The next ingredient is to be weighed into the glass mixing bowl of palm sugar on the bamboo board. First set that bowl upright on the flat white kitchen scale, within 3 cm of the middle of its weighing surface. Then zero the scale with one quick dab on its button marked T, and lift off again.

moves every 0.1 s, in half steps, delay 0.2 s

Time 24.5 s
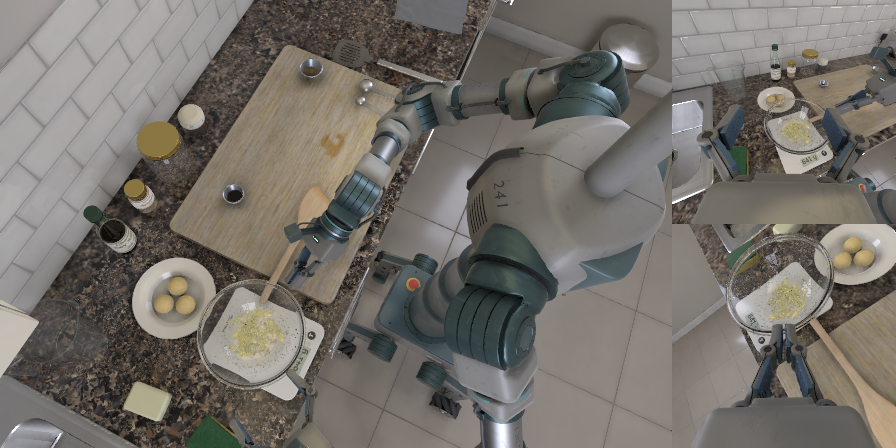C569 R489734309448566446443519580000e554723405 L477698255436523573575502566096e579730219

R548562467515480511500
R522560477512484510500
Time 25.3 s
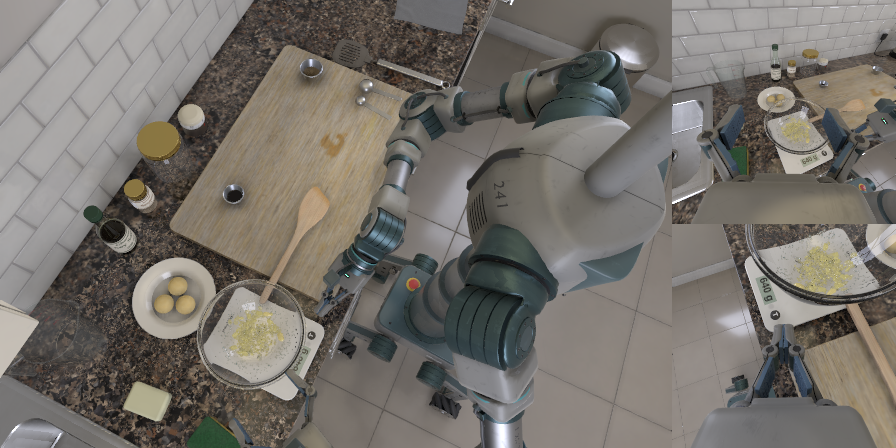C569 R501752300450568447427500569000e557728403 L477698255436523573575502566096e579730218

R501496501
hold
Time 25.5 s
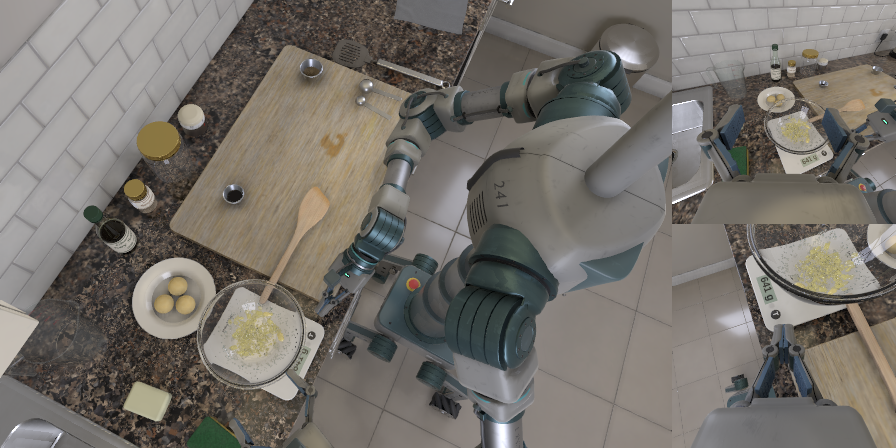C569 R502752300450568446427500568000e557728403 L477698255436523573575502566096e579730218

R501496501
R501498501
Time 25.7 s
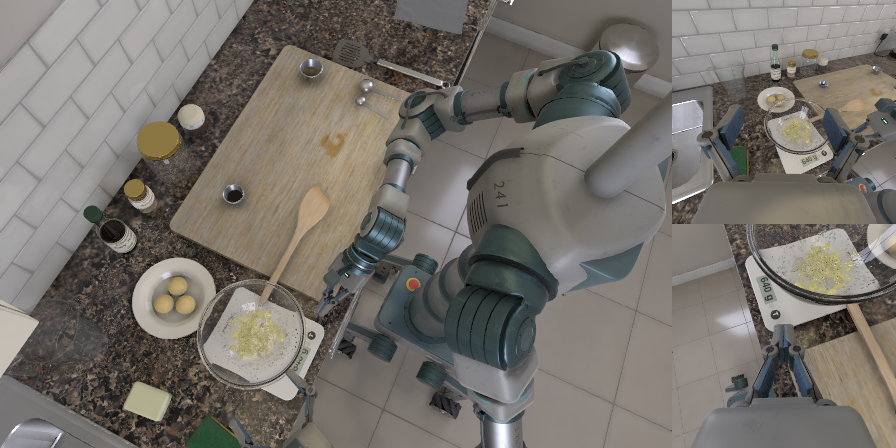C569 R501752300450568446427500568000e557728403 L477698255436523573575502566096e579730218

hold
hold
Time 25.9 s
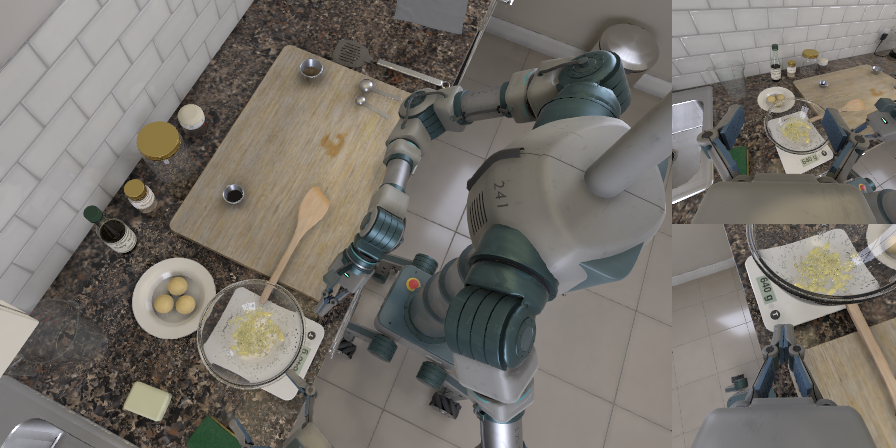C569 R501752300450568446427500568000e557728403 L477698255436523573575502566096e579730218

R501496501
R499498490
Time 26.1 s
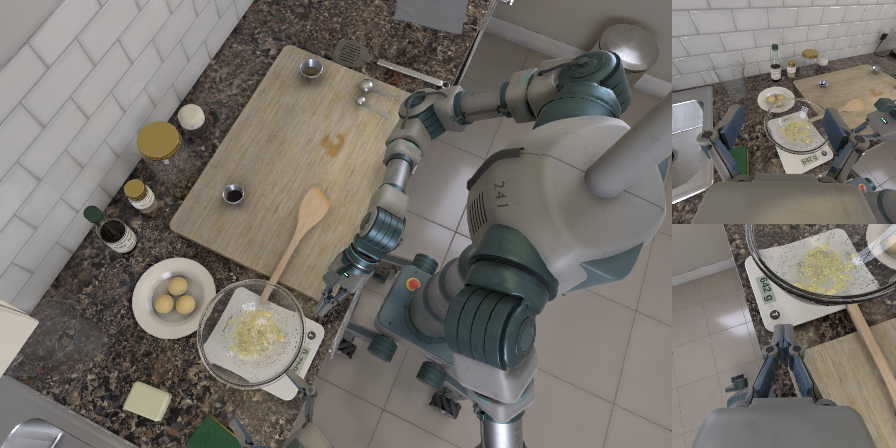C569 R501752300450568446427500568000e557728403 L477698255436523573575502566096e579730218

R495506462
R490516442
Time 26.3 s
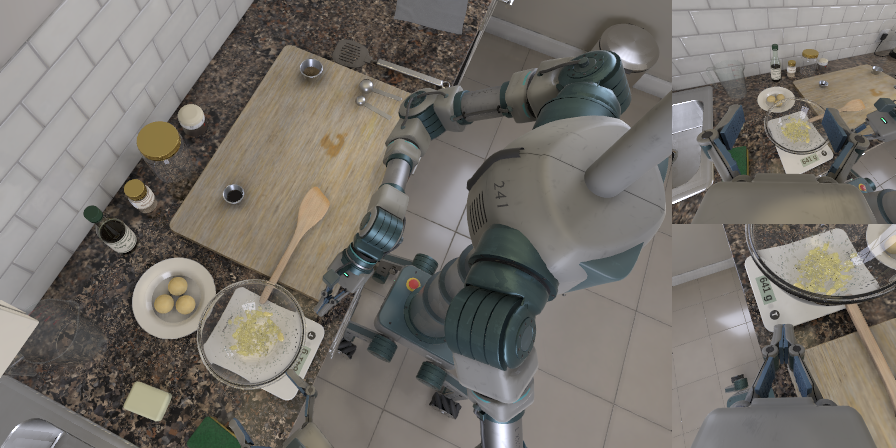C569 R501752299450568446427500568000e557728402 L477698255436523573575502566096e579730218

R484522444
R483528461
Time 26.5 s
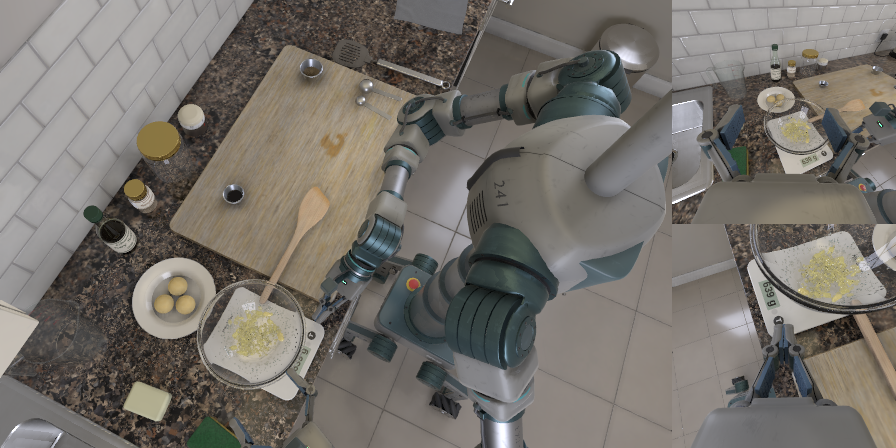C569 R500753295450568446427500568000e556728399 L477698255436523573575502566096e579730218

R488534484
R496530498
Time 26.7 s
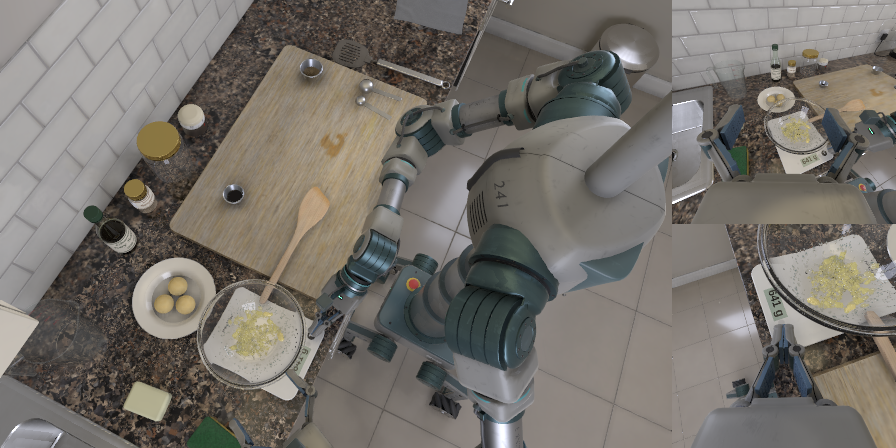C569 R498756289450568446427500568000e555729393 L477698255436523573575502566096e579730218

hold
R506498503
